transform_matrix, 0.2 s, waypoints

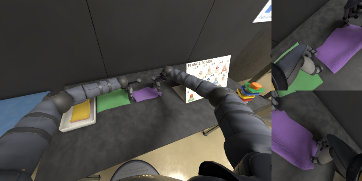R 662 -270 22, -19 -9 -98, 94 27 -21, 27, tips 15 17 125, 15 76 126, 6 43 74, -10 40 66, -22 39 59. L 620 -50 20, -19 -19 -96, -98 11 17, 29, tips 15 -17 124, 15 -78 126, 6 -43 74, -10 -40 66, -21 -39 59. Base. Head -8 46. Camera 128 -11 582, 69 -10 -72, -14 -99 0
right matrix: -0.278 0.941 -0.191 0.662 0.960 0.266 -0.086 -0.270 -0.031 -0.207 -0.978 0.022; gripper: 0.027; thumb: 0.015 0.017 0.125; index: 0.015 0.076 0.126; middle: 0.006 0.043 0.074; ring: -0.010 0.040 0.066; little: -0.022 0.039 0.059
left matrix: -0.075 -0.979 -0.188 0.620 -0.975 0.111 -0.192 -0.050 0.209 0.169 -0.963 0.020; gripper: 0.029; thumb: 0.015 -0.017 0.124; index: 0.015 -0.078 0.126; middle: 0.006 -0.043 0.074; ring: -0.010 -0.040 0.066; little: -0.021 -0.039 0.059
base: 0.000 0.000 0.000
head: -0.141 0.802

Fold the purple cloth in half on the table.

right matrix: -0.277 0.941 -0.195 0.664 0.961 0.264 -0.087 -0.278 -0.030 -0.211 -0.977 0.020; index: 0.014 0.077 0.125; ring: -0.010 0.040 0.065; little: -0.021 0.039 0.058
left matrix: -0.069 -0.979 -0.193 0.625 -0.976 0.106 -0.189 -0.048 0.205 0.175 -0.963 0.016; gripper: 0.034; index: 0.013 -0.088 0.126; middle: 0.006 -0.044 0.074; ring: -0.010 -0.041 0.066
